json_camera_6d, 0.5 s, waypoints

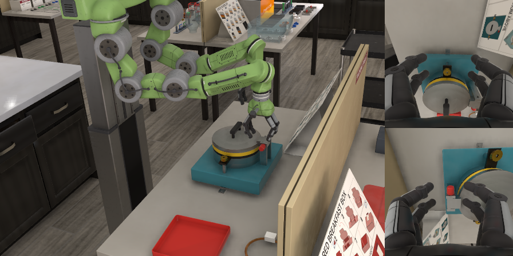R 258 24 1722, 7 87 48, -89 -16 42, 54, tips 18 -35 147, 18 35 146, -18 35 146, -18 -35 147. L 270 -115 1989, 7 88 48, 89 16 -42, 80, tips 18 48 147, 18 -48 147, -18 -48 147, -18 48 147. Base. Camera 1092, -7 -88 -48
{"right": {"position": [0.258, 0.024, 1.722], "rotation": [-0.445, 0.458, -0.770, -0.893, -0.156, 0.423], "gripper": 0.054, "thumb": [0.018, -0.035, 0.147], "index": [0.018, 0.035, 0.146], "middle": [-0.018, 0.035, 0.146], "ring": [-0.018, -0.035, 0.147]}, "left": {"position": [0.270, -0.115, 1.989], "rotation": [0.443, -0.455, 0.773, 0.894, 0.156, -0.421], "gripper": 0.080, "thumb": [0.018, 0.048, 0.147], "index": [0.018, -0.048, 0.147], "middle": [-0.018, -0.048, 0.147], "ring": [-0.018, 0.048, 0.147]}, "base": [0.000, 0.000, 0.000]}

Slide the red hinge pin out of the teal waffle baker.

{"right": {"position": [0.260, 0.044, 1.739], "rotation": [-0.445, 0.459, -0.769, -0.893, -0.157, 0.422], "gripper": 0.044, "thumb": [0.018, -0.030, 0.147], "index": [0.018, 0.030, 0.146], "middle": [-0.018, 0.030, 0.146], "ring": [-0.018, -0.030, 0.147]}, "left": {"position": [0.270, -0.115, 1.989], "rotation": [0.443, -0.455, 0.772, 0.894, 0.156, -0.421], "gripper": 0.080, "thumb": [0.018, 0.048, 0.147], "index": [0.018, -0.048, 0.147], "middle": [-0.018, -0.048, 0.147], "ring": [-0.018, 0.048, 0.147]}, "base": [0.000, 0.000, 0.000]}
